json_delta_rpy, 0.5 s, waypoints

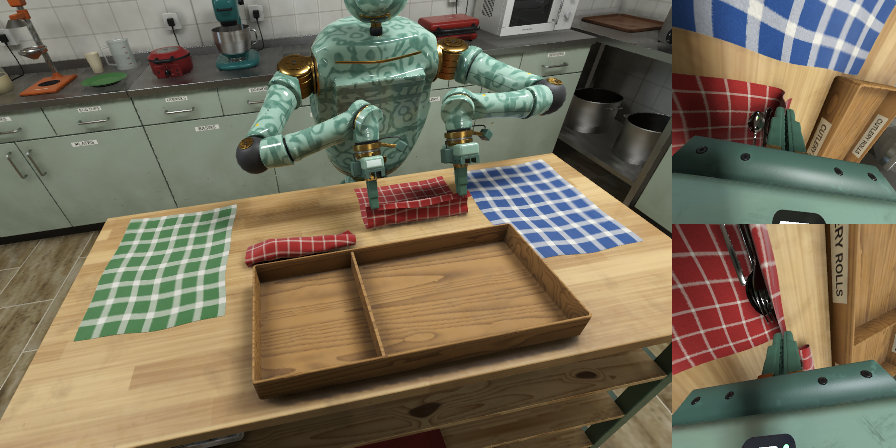R 493 -112 69, 43 1 -90, 90 -2 43, 2. L 498 124 69, 43 0 -90, 90 -3 43, 2. Base. Camera 1196 -319 606, -77 11 -63, 20 98 -6

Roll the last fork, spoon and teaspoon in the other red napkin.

{"right": {"position": {"x": -20.8, "y": 0.1, "z": -10.0}, "rotation": {"roll": -0.1, "pitch": -7.3, "yaw": 0.0}, "grip": 0.05}, "left": {"position": {"x": -21.4, "y": 0.6, "z": -9.1}, "rotation": {"roll": 0.0, "pitch": -7.0, "yaw": 0.0}, "grip": 0.00}, "base": {"forward": 0.0, "left": -0.1, "turn_left": 0.0}}
